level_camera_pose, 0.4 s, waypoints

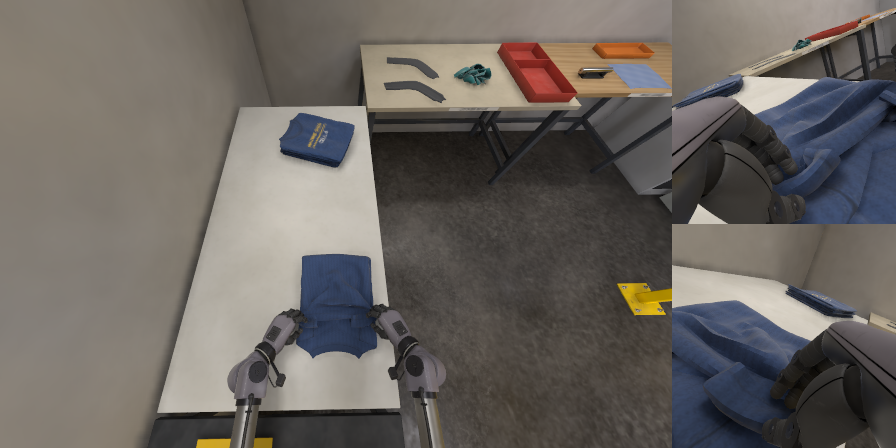R 126 840 52, -40 90 19, -27 -32 91, 20, tips 15 30 125, 22 66 127, 5 65 125, -13 71 124, -33 70 111. L -118 840 37, 40 90 19, -27 32 -91, 20, tips 15 -30 124, 22 -65 126, 5 -65 125, -13 -71 124, -33 -70 111. Base. Head 0 63. Camera 885, 0 89 45, 100 0 0
R531710263460590519473468591020t500500500i500500500m500500500r500500500l500500500 L470710259540590519473532409020t500500500i500500500m500500500r500500500l500500500 B500500500 E500500

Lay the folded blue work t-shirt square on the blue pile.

R530709242459590483459499591045t500487500i501511499m500512499r499506498l498507498 L472709241541590483459501409044t500513501i501489499m500488500r499494498l499494499
